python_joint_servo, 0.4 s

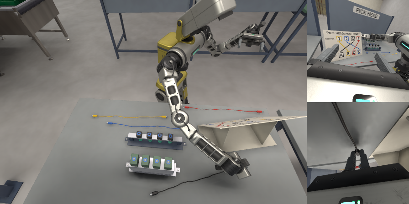R joints 61 41 -55 40 -74 63 109, 631 -338 37, 43 55 -72, -79 62 0, 15. L joints 18 39 23 117 -57 86 -37, 366 222 335, 20 -98 -7, -98 -20 -1, 110. Torso joints 465. Base. Camera 387 -743 842, -39 45 -80, 79 61 -5
right.servo_j([1.056, 0.713, -0.955, 0.702, -1.289, 1.093, 1.903])
right.gripper.move(0.015)
left.servo_j([0.318, 0.679, 0.400, 2.037, -1.003, 1.493, -0.645])
left.gripper.move(0.110)
torso.move(0.465)
base.move(0.000, 0.000, 0.000)

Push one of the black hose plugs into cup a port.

right.servo_j([1.224, 0.786, -0.979, 0.848, -1.338, 1.210, 2.015])
right.gripper.move(0.000)
